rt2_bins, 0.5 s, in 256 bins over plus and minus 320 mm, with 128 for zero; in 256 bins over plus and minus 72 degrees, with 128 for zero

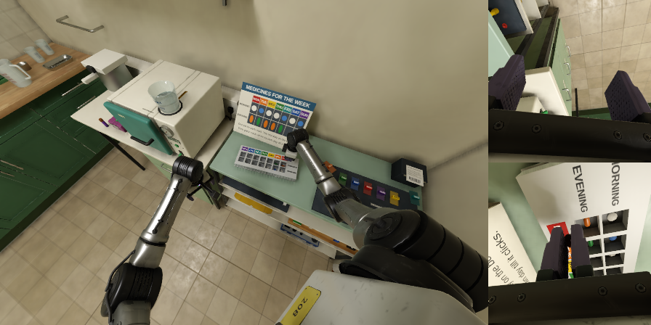R 393 -542 956, -1 -1 -100, -47 88 0, 8. L 512 -76 1077, 0 0 -100, 0 100 0, 94. Base. Camera 209 -45 1714, 37 -34 -87, -67 -74 0

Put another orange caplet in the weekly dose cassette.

0 153 152 119 128 128 133 255 128 128 128 128 128 128 0 128 128 128
